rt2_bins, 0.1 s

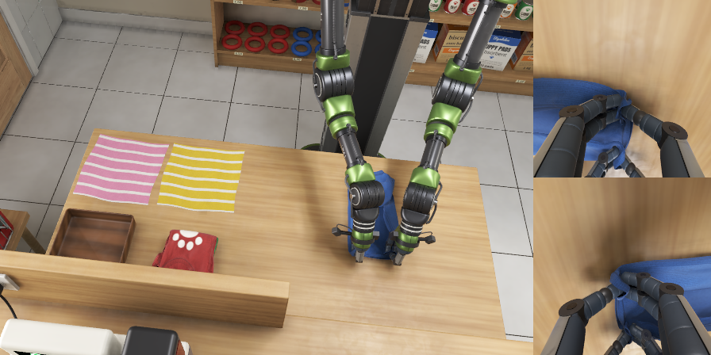R 591 -29 17, -6 8 -100, -100 -2 5, 0, tips 0 -5 141, 12 7 143, -12 8 144. L 586 75 17, -4 -9 -100, 100 1 -5, 0, tips 0 7 141, 12 -9 143, -12 -8 144. Base. Camera 1259 -282 1356, -56 -3 -83, -11 99 4

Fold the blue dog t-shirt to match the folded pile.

0 127 128 128 128 128 128 255 128 129 128 128 128 128 128 128 128 127 128 128 128 128 128 255 128 127 128 128 128 128 128 128 128 128 128 128
